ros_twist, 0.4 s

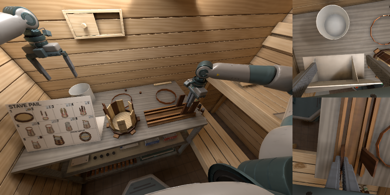R 495 -406 1005, 0 0 -100, 100 0 0, 7. L 723 333 1199, 0 0 -100, 0 -100 0, 128. Base. Camera 136 -21 1508, 69 -17 -71, -24 -97 0

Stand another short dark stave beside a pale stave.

right_twist: {linear: {x: 0.023, y: 0.059, z: 0.078}, angular: {x: 0.00, y: 0.00, z: -0.03}}
right_gripper: {position: 0.000}
left_twist: {linear: {x: -0.001, y: 0.000, z: 0.001}, angular: {x: 0.00, y: 0.00, z: 0.00}}
left_gripper: {position: 0.128}
cmd_vel: {linear: {x: 0.000, y: 0.000}, angular: {z: 0.000}}
